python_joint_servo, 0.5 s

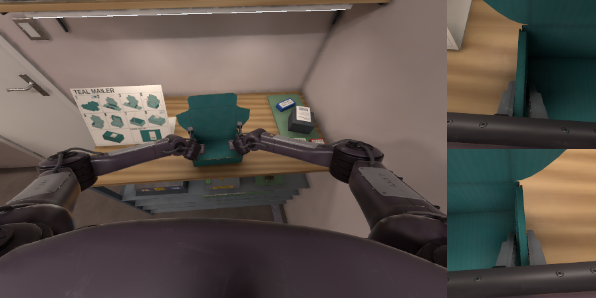R joints 58 21 -95 73 -29 -46 106, 599 -58 34, 59 0 -81, 15 -98 12, 15. L joints 48 38 -85 86 -31 -56 111, 557 181 28, 54 17 -82, 13 -98 -12, 16. Torso joints 915. Base. Head 3 58. Camera 125 3 732, 53 2 -85, 4 -100 0
right.servo_j([1.011, 0.375, -1.659, 1.279, -0.509, -0.811, 1.847])
right.gripper.move(0.015)
left.servo_j([0.844, 0.658, -1.478, 1.496, -0.542, -0.972, 1.943])
left.gripper.move(0.016)
torso.move(0.915)
base.move(0.000, 0.000, 0.000)
head.move(0.044, 1.011)

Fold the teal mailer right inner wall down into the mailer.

right.servo_j([0.984, 0.336, -1.685, 1.209, -0.477, -0.818, 1.822])
right.gripper.move(0.012)
left.servo_j([0.853, 0.657, -1.555, 1.490, -0.449, -0.989, 1.902])
left.gripper.move(0.014)
torso.move(0.914)
